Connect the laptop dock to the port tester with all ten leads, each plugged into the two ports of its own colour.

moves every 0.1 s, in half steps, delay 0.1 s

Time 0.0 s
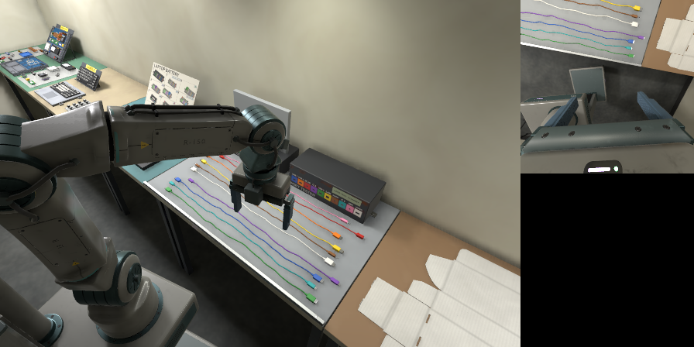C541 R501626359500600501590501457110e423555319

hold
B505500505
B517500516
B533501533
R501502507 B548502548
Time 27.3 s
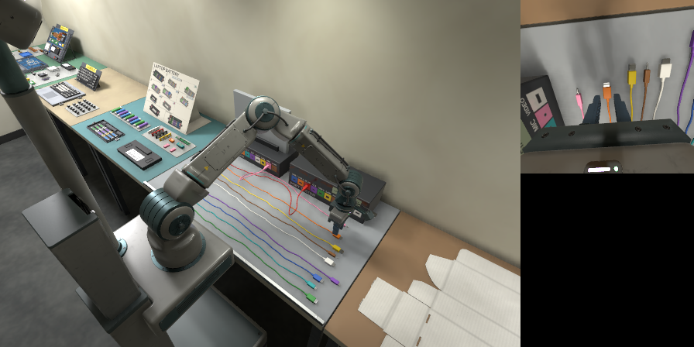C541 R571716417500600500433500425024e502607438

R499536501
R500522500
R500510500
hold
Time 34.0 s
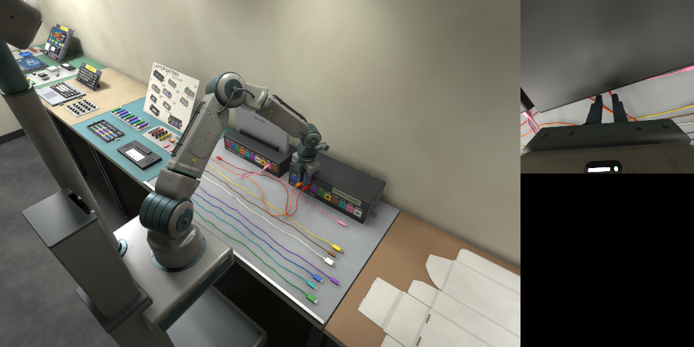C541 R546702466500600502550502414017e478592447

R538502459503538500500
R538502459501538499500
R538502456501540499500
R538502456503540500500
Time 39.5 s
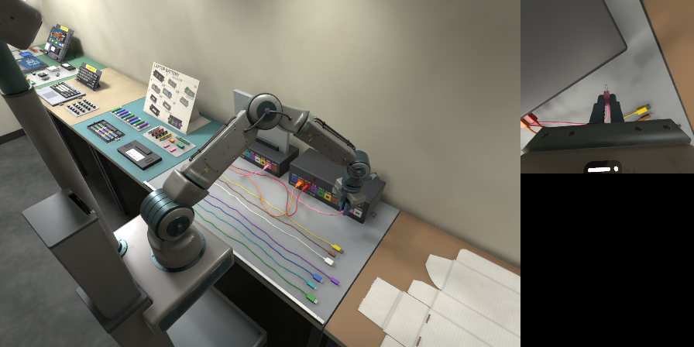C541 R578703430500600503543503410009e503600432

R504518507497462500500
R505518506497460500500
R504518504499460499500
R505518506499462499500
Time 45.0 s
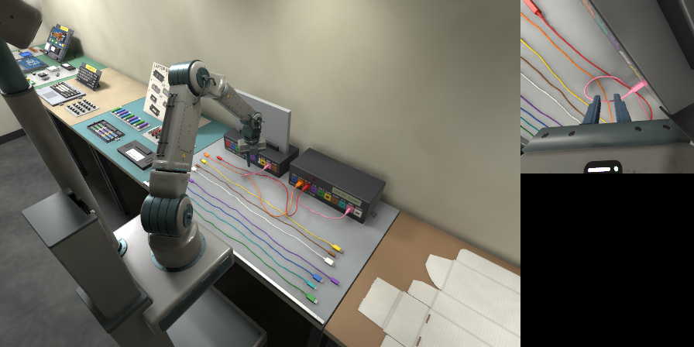C541 R486702503500600500596500529024e448584451

R405502569500472500500e451520521
R405502569500474500500e450522522
R404502567500472500500e452524522
R406500566501472501500e460526521
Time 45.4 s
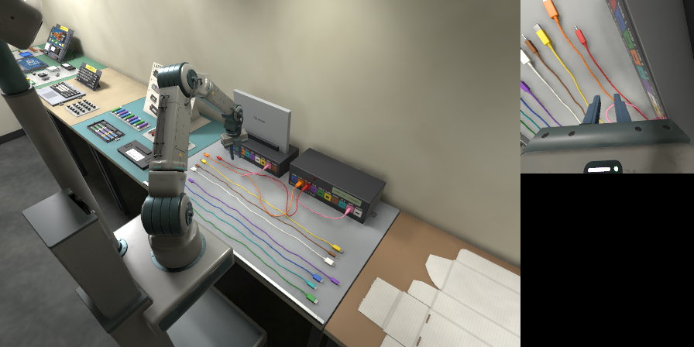C541 R467703517500600500588500547024e438589456

R406502566501472501500
R404502567500472500500
R405506569500472500500
R407512567500472500500
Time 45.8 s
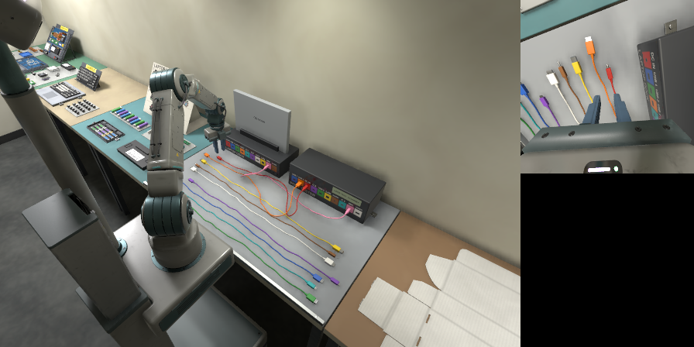C541 R447703530500600500577500564024e430596461

R423524555500476500500
R448536535500482500500
R475536517501488501500
R493520507
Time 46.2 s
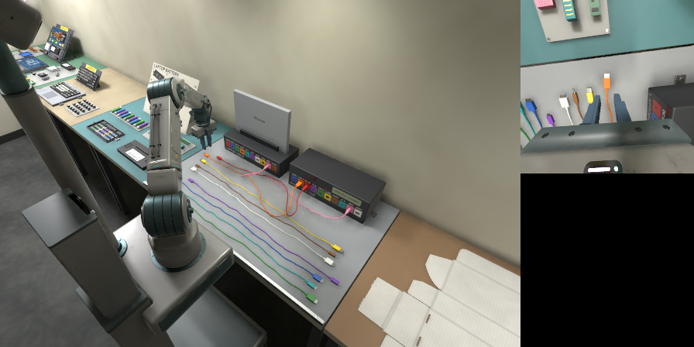C541 R433709540500600499567500575024e426605466

hold
R500498500
hold
R500508500500506500500
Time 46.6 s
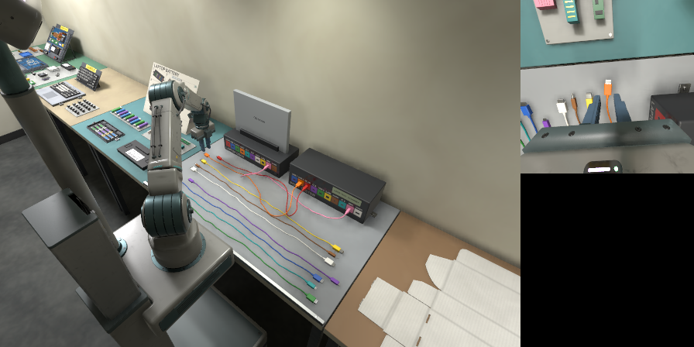C541 R433710540500600500565500576024e426605466

R500524500500518500500
R499542501500522500500
R499550501500516500500
R500544500
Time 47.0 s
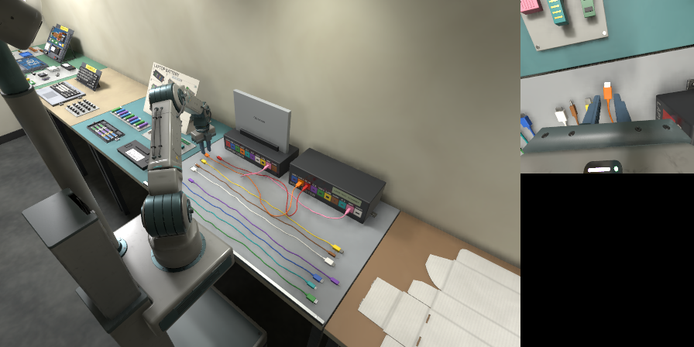C541 R432717541500600500574500568024e425610468

R500528500e493518507
R500514500
hold
hold
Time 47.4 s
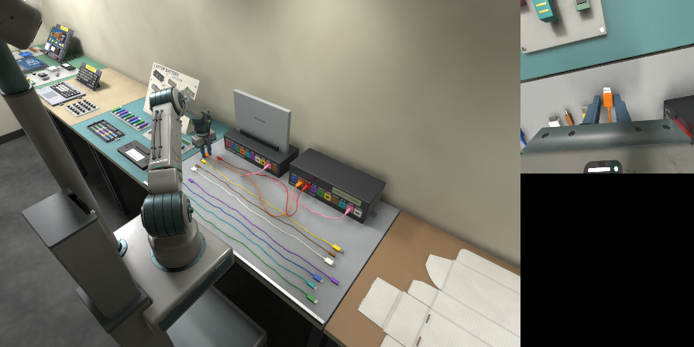C541 R432721541500600500574500567024e425612469

hold
R501502499500500500476
hold
hold
hold
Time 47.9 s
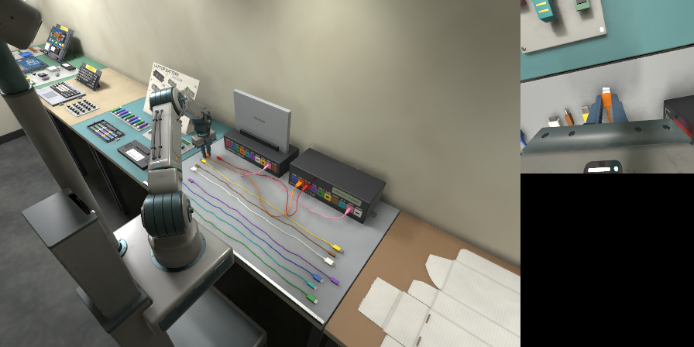C541 R432721541500600500574500567016e425612469

R501490499500504500500
R501472499500508500500
R501454501500518500500
R503448500500528500500
R507450496500534500500
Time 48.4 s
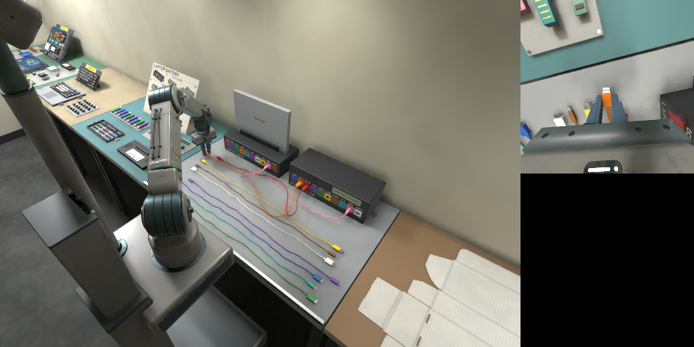C541 R433715541500600500580500560016e424608467

R514454492500538500500
R523460490499538499500
R532466487499538499500
R536474483500538500500
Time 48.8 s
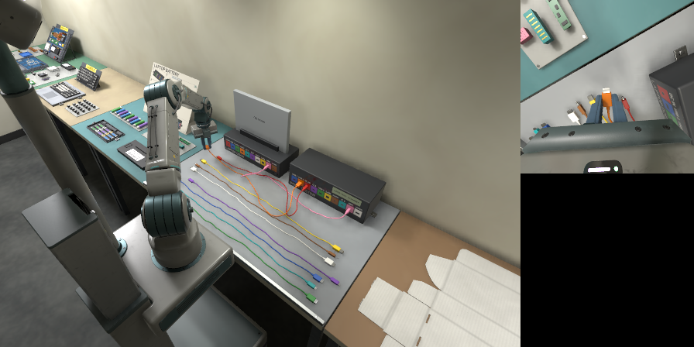C541 R436706539500600500593500537016e424603464

R542480480500538500500
R543486482500538500500
R543492482500538500500
R545496480500538500500
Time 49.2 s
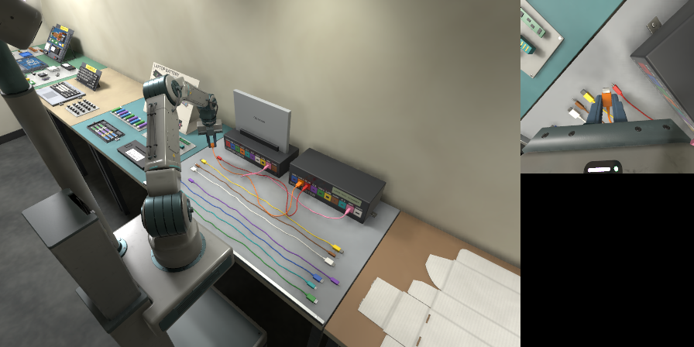C541 R444702536500600500599500511016e426599462

R546498479500538500500e503494497
R545500480500536500500
R542500480500536500500
R545500480499538499500
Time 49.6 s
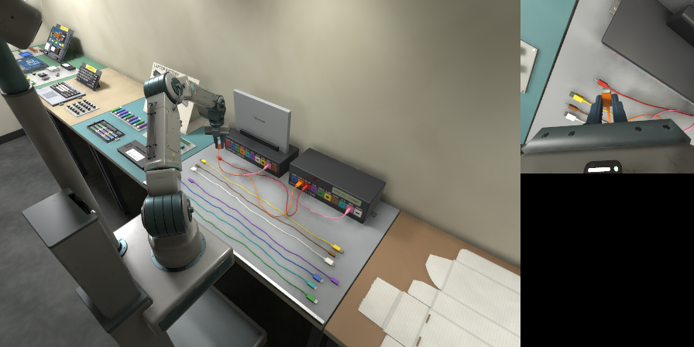C541 R453702532500600500599500485016e427597462

R546502482499538499500
R545506483500538500500
R545510483501538499500
R544516486501538499500
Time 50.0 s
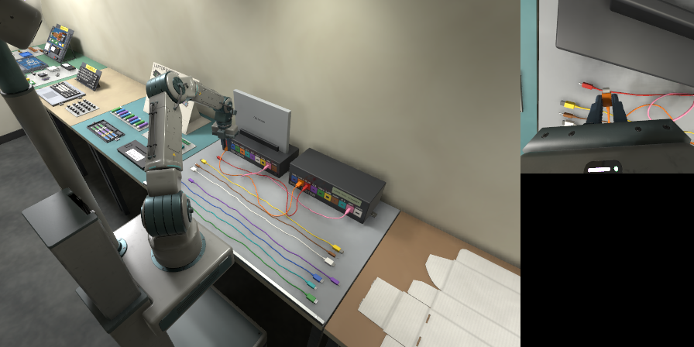C541 R463703528500600500591500459016e430598462

R540522490500538500500
R533530497500532500500
R525534504500524500500
R518528508500514500500
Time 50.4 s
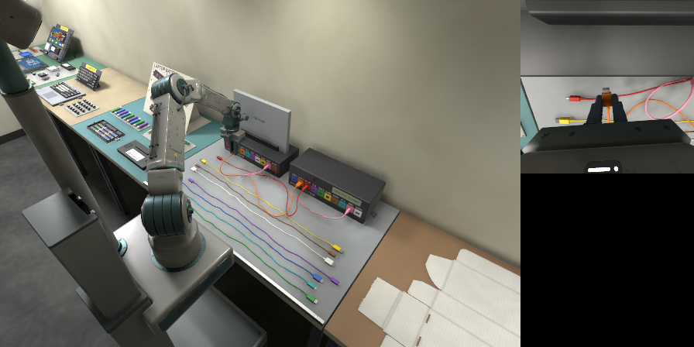C541 R470708527500600500578500438016e432602465

R511516509
R505504506
hold
hold
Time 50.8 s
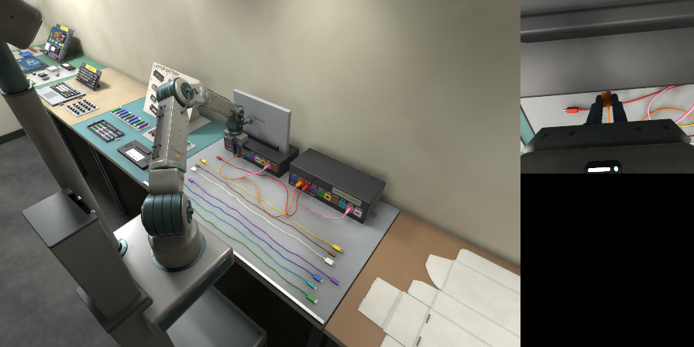C541 R472711528500600500576500434016e434604466

hold
R504500504
R508500509501502501500
R511502512
R512500513
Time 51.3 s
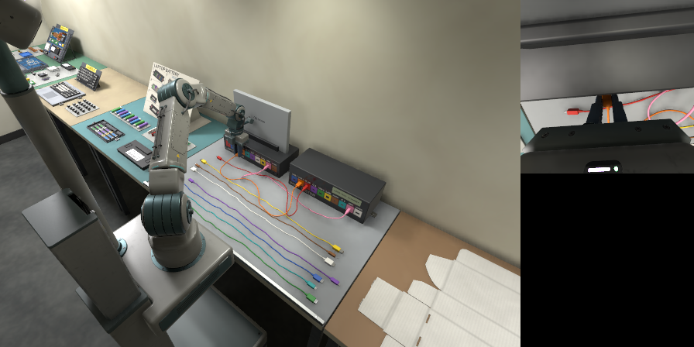C541 R474711530499600500575501434016e435605467

R515500519
R520500525
R520500522
hold
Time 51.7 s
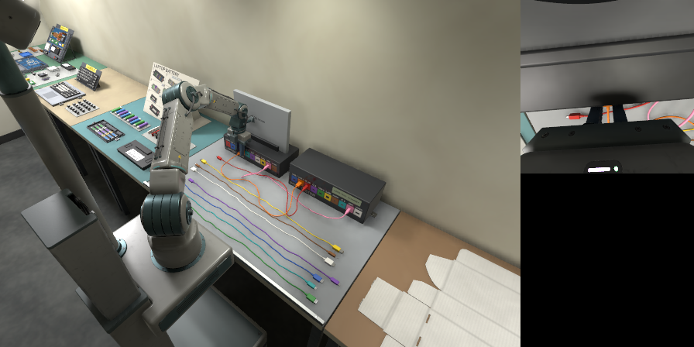C541 R475711532498600499575501434016e438609468

R507500507
R499500499
R499500496e485490495
hold
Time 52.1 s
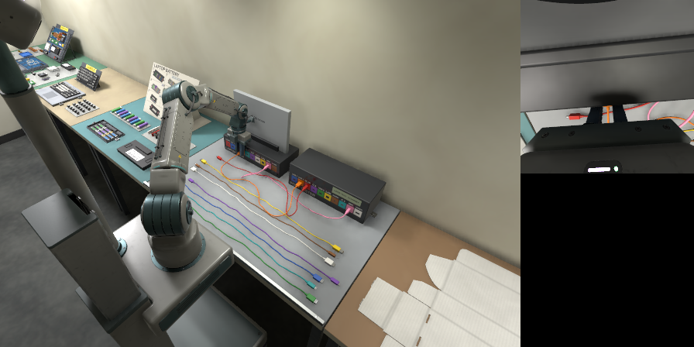C541 R475711532499600501575501434016e436607468

R500498497
R499498496
R499498496500500500510
R500498497500500500506
